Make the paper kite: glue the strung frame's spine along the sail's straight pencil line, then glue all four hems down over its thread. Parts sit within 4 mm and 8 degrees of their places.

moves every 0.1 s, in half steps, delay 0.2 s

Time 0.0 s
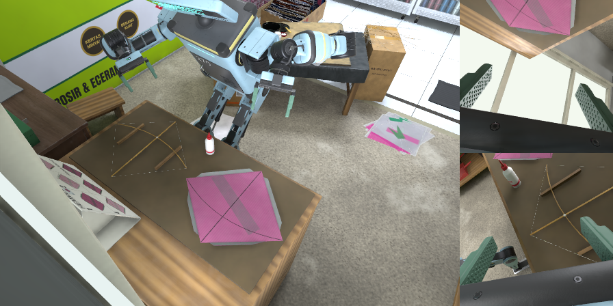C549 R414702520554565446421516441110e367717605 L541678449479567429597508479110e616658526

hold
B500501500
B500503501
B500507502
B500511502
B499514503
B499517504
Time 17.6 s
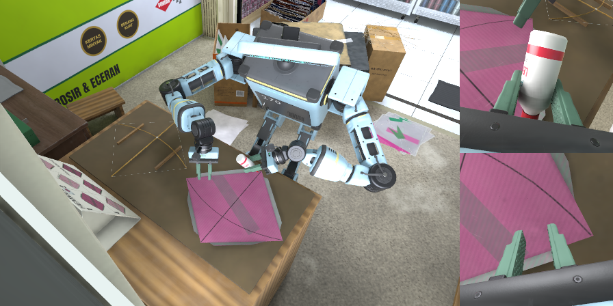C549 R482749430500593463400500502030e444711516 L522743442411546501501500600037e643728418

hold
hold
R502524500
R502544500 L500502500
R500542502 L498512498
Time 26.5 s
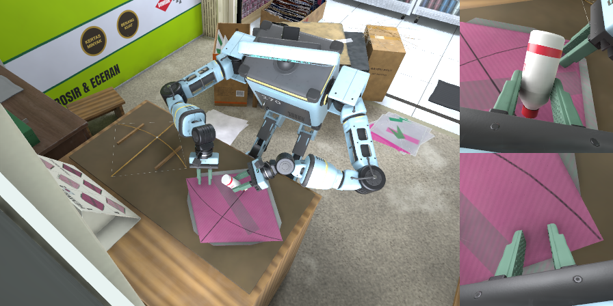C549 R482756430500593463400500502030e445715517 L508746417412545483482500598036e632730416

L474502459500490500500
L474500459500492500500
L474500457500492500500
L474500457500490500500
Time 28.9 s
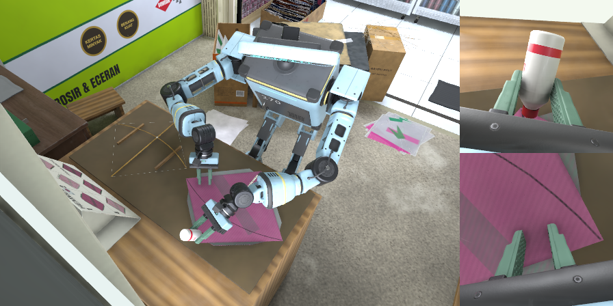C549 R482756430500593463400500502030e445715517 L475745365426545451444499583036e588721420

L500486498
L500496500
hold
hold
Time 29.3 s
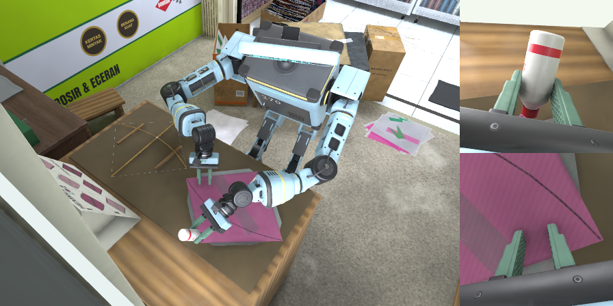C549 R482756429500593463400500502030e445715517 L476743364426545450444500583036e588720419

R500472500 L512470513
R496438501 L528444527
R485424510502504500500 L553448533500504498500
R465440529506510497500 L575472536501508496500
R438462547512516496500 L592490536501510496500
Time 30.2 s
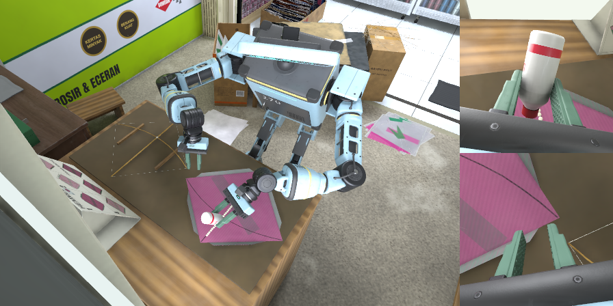C549 R466741441498596472401503515030e438706528 L500733376423547457451501587036e620719411

R403496575517524494500e482480561 L604504537503512496500e607492512
R401496578520526495500 L604504537501512494500
R403494575518526496500 L604504537501512496500
R403494575518526496500 L604504539503512496500
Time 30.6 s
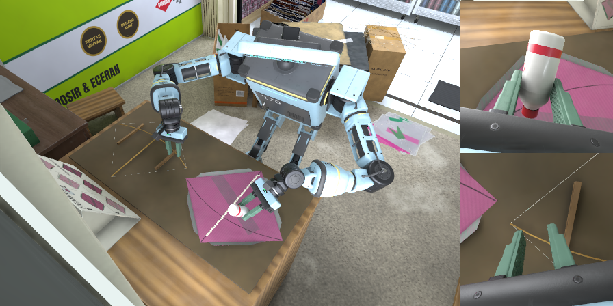C549 R442739460499599487407504537030e433703542 L525734386422551465460501591036e643717414

R405494573518524496500 L604502539503512496500
R414502566516522496500 L604504537503512496500
R430514554514518496500 L595504534501512496500
R456534532508512497500 L559502522
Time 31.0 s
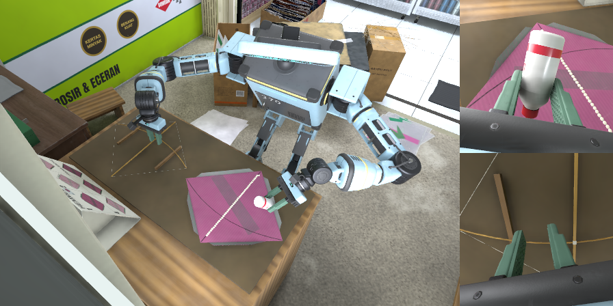C549 R423738474501600498415502552030e432701551 L545734393421554472467501594036e666710422

R481548511504506499500 L521502507
R494536501 L502502500
L500500498502500500500
hold
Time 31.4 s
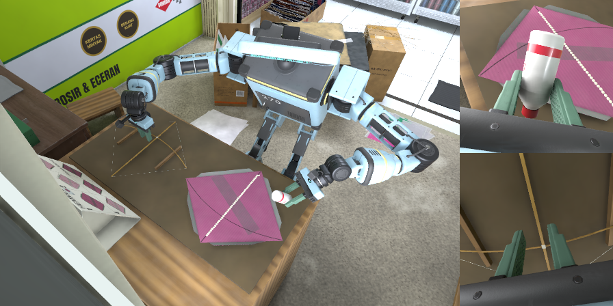C549 R415746480503600503419501559030e432703552 L555735397421555475471501596036e674707427

hold
R502526502
R502550502
R502544502
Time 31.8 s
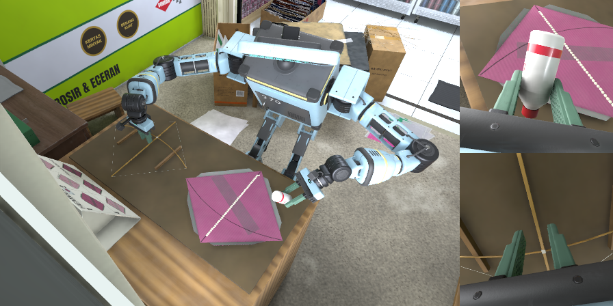C549 R415747480503600503419501559030e432704553 L555735397421556476471500596036e674707427

R502522502
R502508500
R500502500
hold
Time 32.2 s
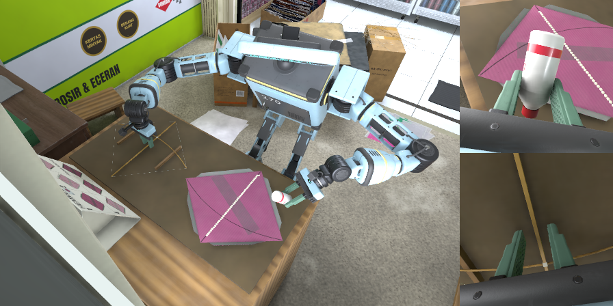C549 R416755480503600503419501559030e432706553 L555735397421556476471500596036e674707427

hold
R500500500500500500470
hold
hold
hold
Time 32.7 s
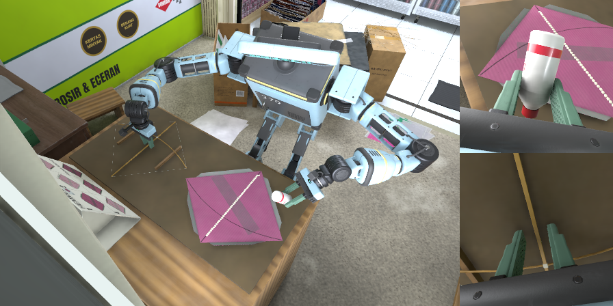C549 R416755480503600503419501559016e432706553 L555735397421556476471500596036e674707427

hold
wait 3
R500492500
R500480500
R500462500
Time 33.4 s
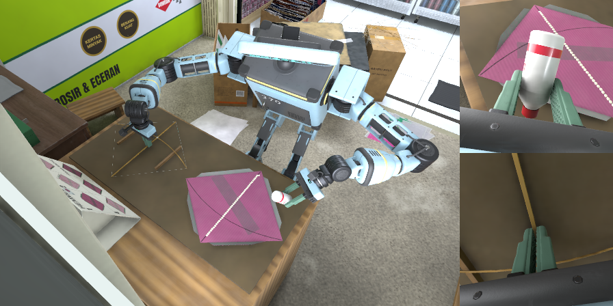C549 R416755480503600503419500559004e432706553 L555735397421556476471500596036e674707427

R500452500
R500466500
R500488500
hold
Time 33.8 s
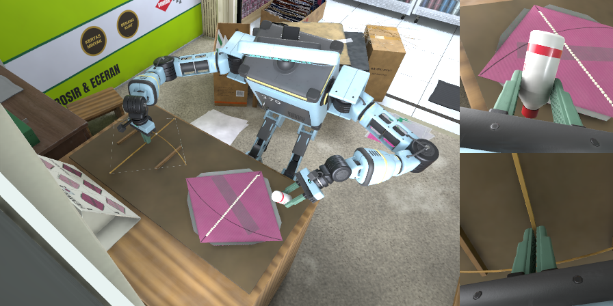C549 R416746480503600503419501559004e432703553 L555735397421556476471500596036e674707427

R500500500
R504500497500494500500
R525500478498472500500e500494486
R549498457498448500500
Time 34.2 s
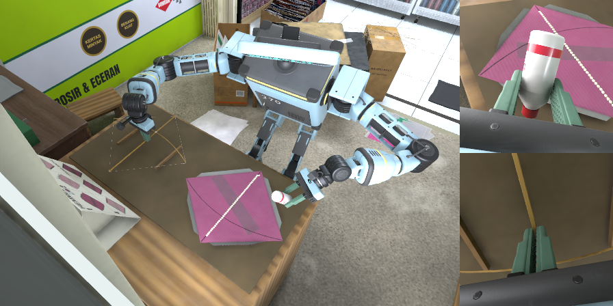C549 R416746480503600503418501557004e432704553 L555735397421556476471500596036e674707427

R560498448498436500500
R562500449498434500500
R562498449498434498500
R562498449498434498500
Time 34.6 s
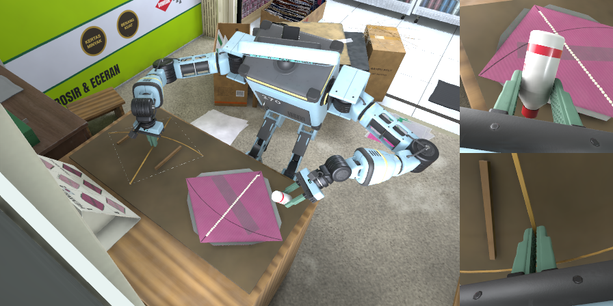C549 R428746470501600503401500516004e433703545 L555735397421556476471500596036e674707427

R562498447498434500500
R562498447498434500500
R562498447498436498500
R560500450498436498500
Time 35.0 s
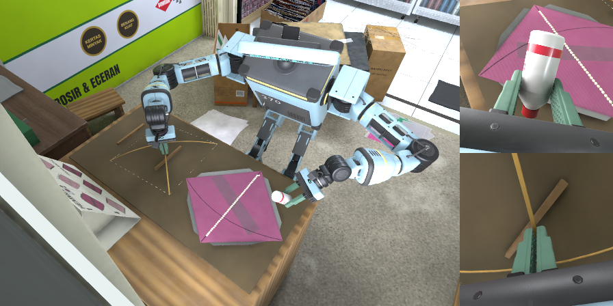C549 R442745459500600502406500466004e435704534 L555735397421556475471500596036e674707427

R562500449498434500500
R562502447498434500500
R563502445498434498500
R563502445498436498500
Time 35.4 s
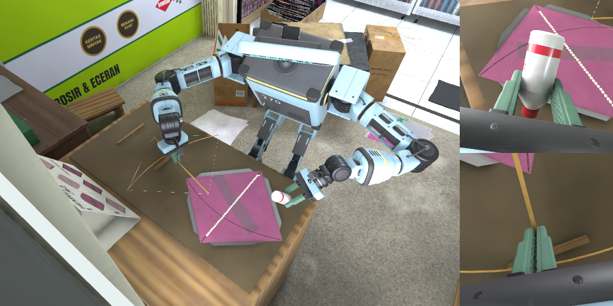C549 R457746446500600500439500421004e440704521 L555735397421556475471500596036e674707427

R566504447498436500500e533490441
R566506447498434500500
R565504445500434500500
R567506443500434500500
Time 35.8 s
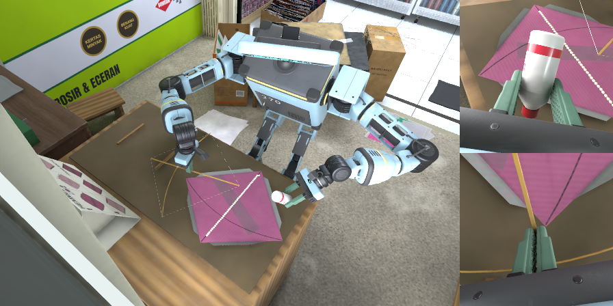C549 R470746435500600499478499402004e447703509 L555735397421556476471500596036e674707427

R567508443498436500500
R569510444498434500500
R569508444500434500500
R567508443500434500500
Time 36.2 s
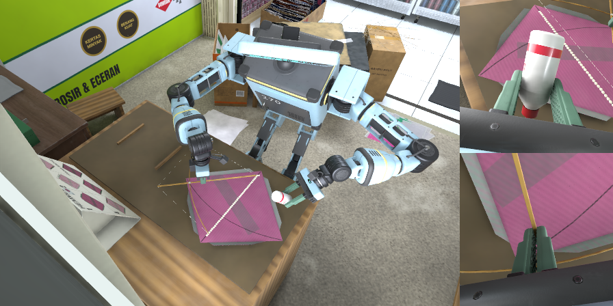C549 R487748421500600499534499406004e459702496 L555735397421556475471500596036e674707427

R567508443500436500500
R567510445498438500500
R556514454498452500500
R544516464500468500500
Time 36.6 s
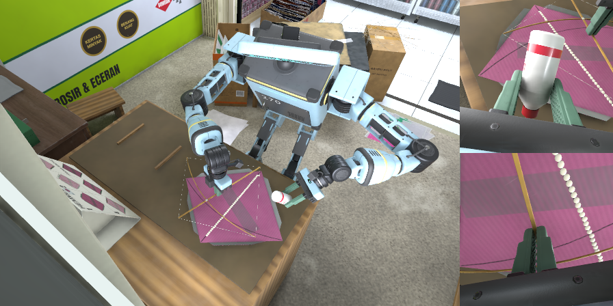C549 R502750409500600499573499431004e475701484 L555735397421556475471500596036e674707427

R535520471500482500500
R529520476498490500500
R518512485
R505504495
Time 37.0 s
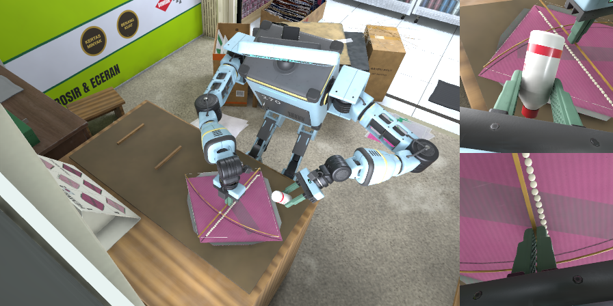C549 R509755403501600499581499441004e487702479 L555735397421556475471500596036e674707427

hold
hold
R498506500
R498512500
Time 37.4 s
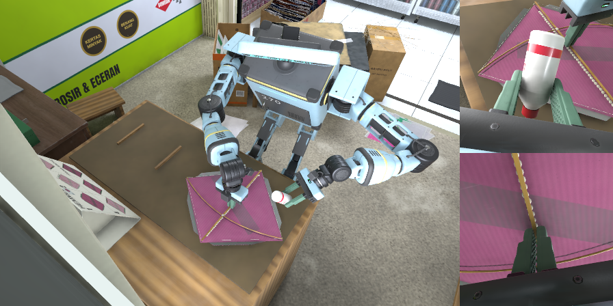C549 R509755403501600499581499441004e488702478 L555735397421556476471500596036e674707427

R498516500
R498514500
R498508500
hold
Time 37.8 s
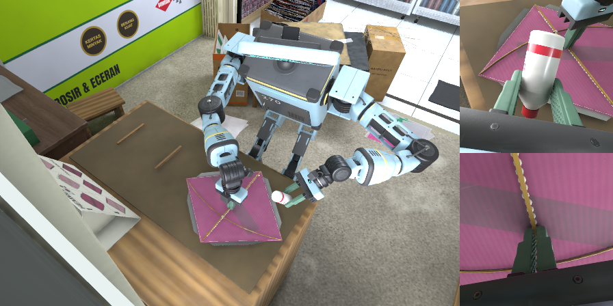C549 R509757403501600499581499441004e489703478 L555735397421556476471500596036e674707427

L500500500
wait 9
R500504500
R500502500
hold
hold
R498502500500500500514
hold
hold
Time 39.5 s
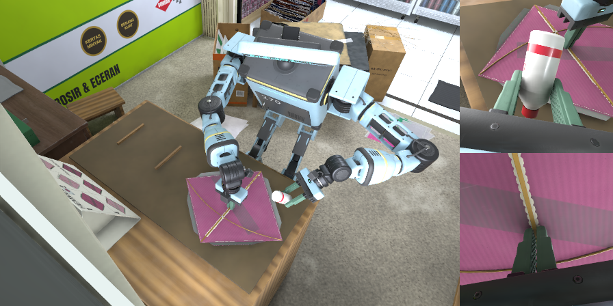C549 R509757403501600499581499441006e488703478 L555735397421556476471500596036e674707427

hold
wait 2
R500488500
R500462500
R493448507501508494500
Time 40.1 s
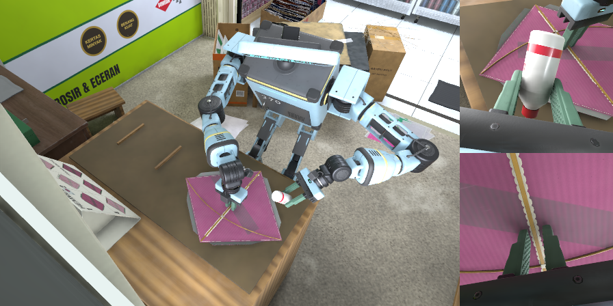C549 R509757403501600499581499441018e488703478 L555735397421556476471500596036e674707427

R479456521506520485500
R460472536508534473500
R448486547511548462500
R438492553514556456500 L488502518500504502500
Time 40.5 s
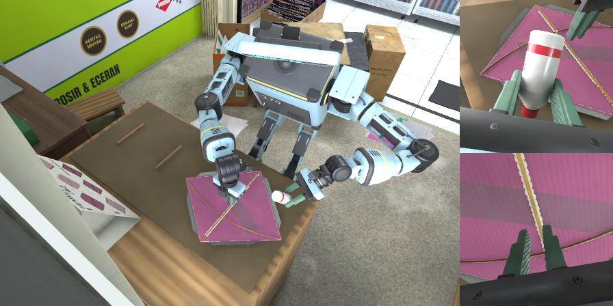C549 R506748406508600501574494433018e480700482 L555735397420555476471500596036e674707427

R438492553514556454500 L470502546499512504500
R438492553512556454500 L456504566499516506500
R436490551514558454500 L451504575499518508500
R436490549514556454500 L451504575499518508500e465518482
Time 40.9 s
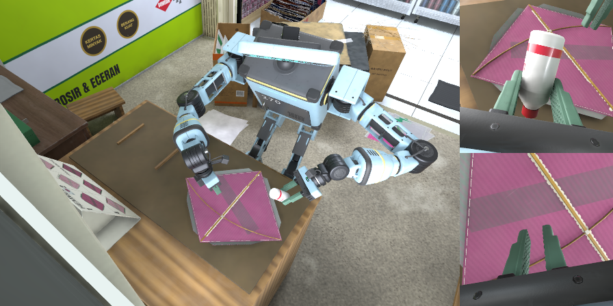C549 R490745419544590498531483407018e460708496 L549735405417553481478500597036e671709425

R438490549514556454500 L451504573499518508500e463522483
R437492545512554456500 L453504573499518506500
R437494543511552458500 L455506573499518506500
R452512533510538468500 L458508564499516506500
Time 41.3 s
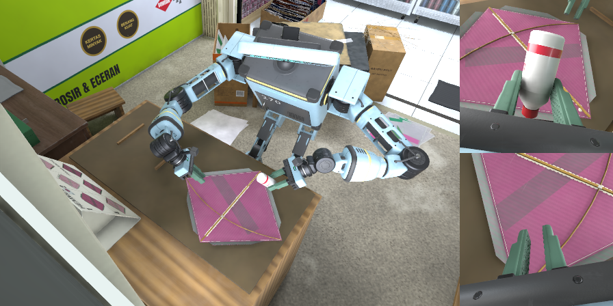C549 R476743429569570482484490402018e447717515 L539737421413548492491500600036e663715421

R472536518506522481500 L462514551501512506500
R493540505 L468520536501508504500
R498522500500502498500 L475528525500506502500
L484522516
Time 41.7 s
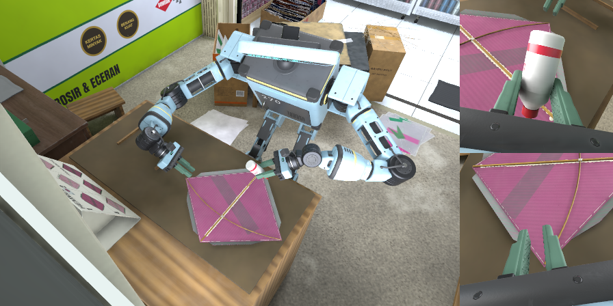C549 R469747434575560471464499407018e443724525 L531739432411545500500500600036e655722420

R500500500 L493512507
hold
hold
hold
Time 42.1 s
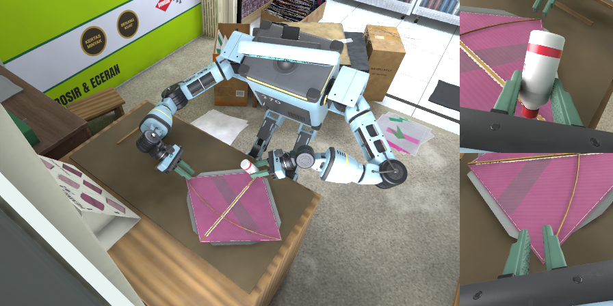C549 R469749434575559470464499407018e444724525 L528743435411545502502500600036e652725420

R498518502500500500482
R498536502
R500536502 L498506500
R500524500 L494514501
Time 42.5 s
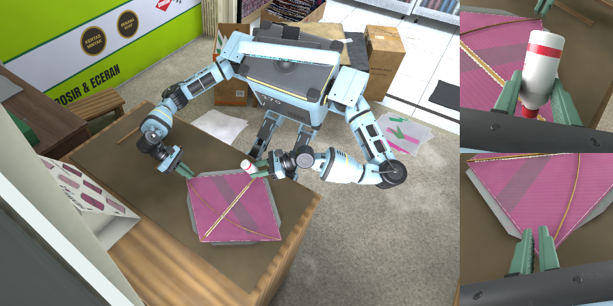C549 R468753434575560470464499407000e444726526 L528743435411545502502500600036e652725420

R500510500 L496516503
L500510498
R500506502502500502500 L501504492
L502502484500498498500
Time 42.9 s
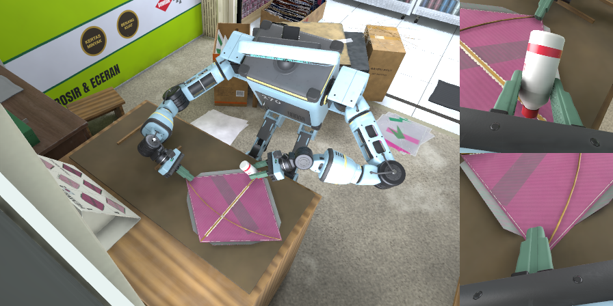C549 R469755434575559470464498407000e445727526 L527746435411545502502500600036e652727420

L504500469500494500500
L507500459500490500500
L508500455500490500500
L508500453500490500500
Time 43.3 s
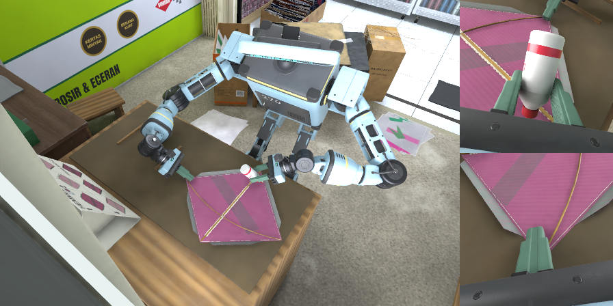C549 R469755434575560470464499407000e445726526 L528746429411545498498500600036e653726420

L508500453500490500500
L508500453500490500500
L508500453500490500500
L508500453500490500500
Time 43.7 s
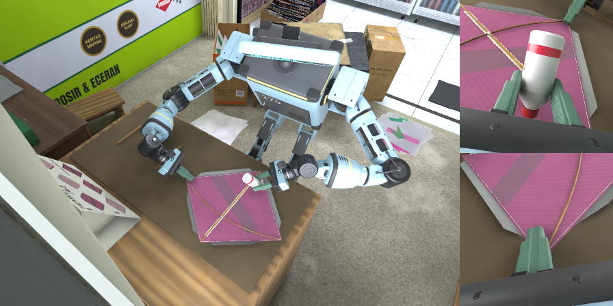C549 R469755434575560470464499407000e445726526 L530746419411545491490500600036e656724421

L508498453498490500500
L508500451498490500500
L508500453500490500500
L508500453500490500500
